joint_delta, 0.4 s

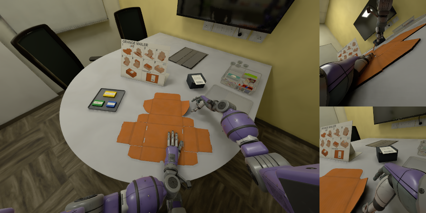R joints 34 29 -6 70 61 -40 11, 566 -282 790, 20 59 -78, 95 -32 0, 50, tips 15 2 124, 15 92 125, 6 43 75, -10 40 66. L joints 28 8 -84 78 -61 -63 101, 315 -109 693, 45 -12 -89, -87 18 -46, 30, tips 55 -105 74, 26 -144 96, 4 -155 100, -19 -146 96. Torso joints 479. Base. Head -6 52. Camera 135 -7 1362, 61 -7 -79, -10 -99 0

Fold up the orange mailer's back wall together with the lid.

R558443565281792466151501t501501500i500500500m500500500r500500499 L501490498468497502505499t500501501i501501502m501503503r501501502 T499 E500500
